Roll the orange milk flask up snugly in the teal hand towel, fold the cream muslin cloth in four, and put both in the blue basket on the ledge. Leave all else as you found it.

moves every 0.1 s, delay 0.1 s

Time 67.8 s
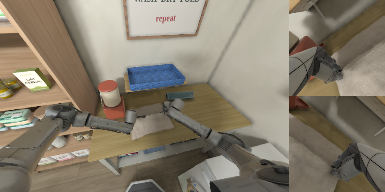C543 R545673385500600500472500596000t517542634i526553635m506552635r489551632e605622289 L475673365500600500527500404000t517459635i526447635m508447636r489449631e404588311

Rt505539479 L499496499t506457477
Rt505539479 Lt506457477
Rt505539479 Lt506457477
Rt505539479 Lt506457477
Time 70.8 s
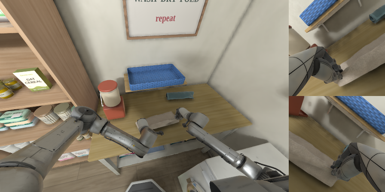C543 R568671363493597523470476592000t517542634i526553635m506552635r489551632e621624249 L498671340492597523529525408000t517459635i526447635m508447636r489449631e428601311

R507522476503500501500t505539479 L507521476503500501500t506457477e514520488
R505518479502500501500t505539479 L505518479502500501500t506457477e512517490
R504513485502500500500t505539479 L504514484501500500500t506457477e510513492
R503510489t505539479 L503510489501500500500t506457477e507509494
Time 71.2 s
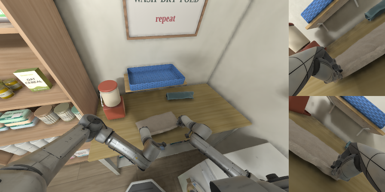C543 R571680354491596527471472591000t517542634i526553635m506552635r489551632e619627238 L501680331491596527529529409000t517459635i526447635m508447636r489449631e432608307

R501505493501500500500t505539479 L501504493501500500500t506457477e505504497
Rt505539479 L500501497t506457477
Rt505539479 Lt506457477
Rt505539479 Lt506457477
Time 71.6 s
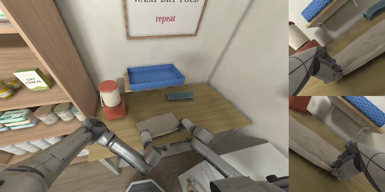C543 R572682352491596528471470591000t517542634i526553635m506552635r489551632e618627236 L502682329491596528529530409000t517459635i526447635m508447636r489449631e434609306

Rt505539479 Lt506457477
Rt505539479 Lt506457477
Rt505539479 L498499499t506457477
Rt505539479 Lt506457477
Rt505539479 Lt506457477
